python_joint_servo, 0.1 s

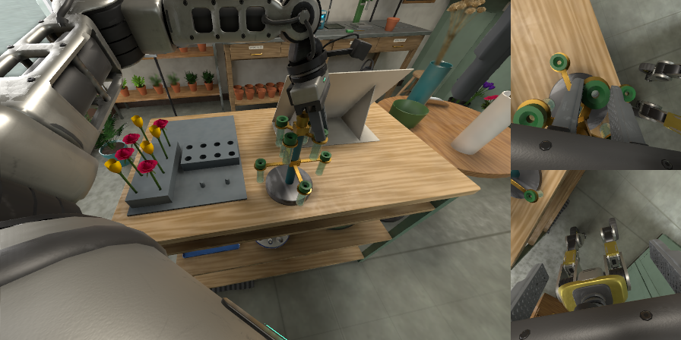R joints 144 30 -104 101 -42 97 -112, 327 -96 422, 0 0 -100, 0 -100 0, 110. L joints 104 39 -97 96 -67 68 -29, 473 80 241, 5 -42 -91, -99 -12 0, 27. Torso joints 473. Base. Head 30 48. Camera 108 39 484, 58 33 -74, 50 -87 0
right.servo_j([2.521, 0.527, -1.807, 1.764, -0.729, 1.692, -1.951])
right.gripper.move(0.110)
left.servo_j([1.816, 0.688, -1.696, 1.681, -1.174, 1.193, -0.506])
left.gripper.move(0.027)
torso.move(0.473)
base.move(0.000, 0.000, 0.000)
head.move(0.523, 0.838)

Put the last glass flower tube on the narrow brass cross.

left.servo_j([1.810, 0.689, -1.699, 1.684, -1.181, 1.187, -0.505])
left.gripper.move(0.000)
